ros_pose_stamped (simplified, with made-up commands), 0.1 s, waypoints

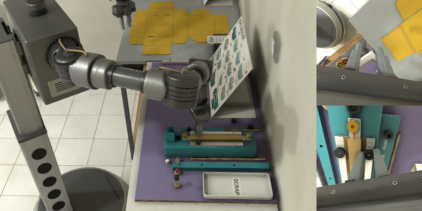R 458 -413 897, 0 0 -100, 26 97 0, 19. L 510 340 986, 0 0 -100, 99 11 0, 28. Base. Camera -154 -1331 1973, 33 68 -65, 88 -48 -6
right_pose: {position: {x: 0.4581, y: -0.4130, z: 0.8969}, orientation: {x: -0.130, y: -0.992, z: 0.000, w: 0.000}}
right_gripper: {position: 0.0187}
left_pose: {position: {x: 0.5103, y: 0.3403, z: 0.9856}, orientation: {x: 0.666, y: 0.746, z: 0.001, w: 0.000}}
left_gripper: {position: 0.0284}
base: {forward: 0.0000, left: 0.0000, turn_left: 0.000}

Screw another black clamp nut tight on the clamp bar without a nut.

right_pose: {position: {x: 0.4587, y: -0.4134, z: 0.8974}, orientation: {x: -0.290, y: -0.957, z: 0.000, w: 0.001}}
right_gripper: {position: 0.0005}
left_pose: {position: {x: 0.5102, y: 0.3410, z: 0.9837}, orientation: {x: 0.661, y: 0.750, z: -0.001, w: 0.003}}
base: {forward: 0.0000, left: 0.0000, turn_left: 0.001}
